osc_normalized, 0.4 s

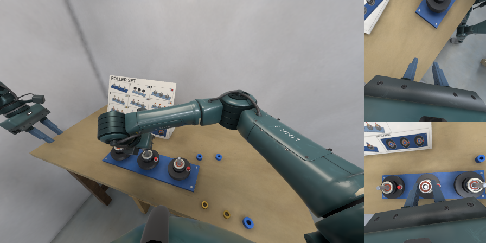R 448 80 125, 47 -14 -87, -30 -95 -1, 30. L 540 439 146, -3 -34 -94, -100 9 0, 38. Base. Camera 115 -14 490, 78 -12 -61, -16 -99 0

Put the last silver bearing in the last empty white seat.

[-0.001, 0.000, -0.078, 0.000, 0.000, 0.000, 1.00, 0.000, 0.000, 0.000, 0.000, 0.000, 0.000, 0.32, 0.000, 0.000, 0.000]
